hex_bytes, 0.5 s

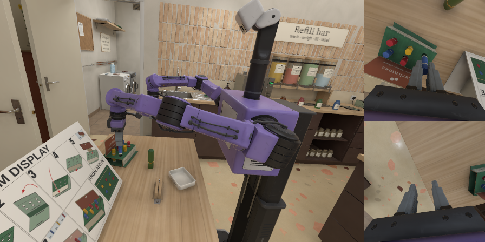R -151 356 987, 0 100 0, -15 0 -99, 34. L -256 397 697, 0 100 0, 16 0 -99, 15. Base. Camera 512, 3 36 93, 100 -9 0

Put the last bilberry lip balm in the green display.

800800800800800800A3F8097F18C1800800800FFF800800800
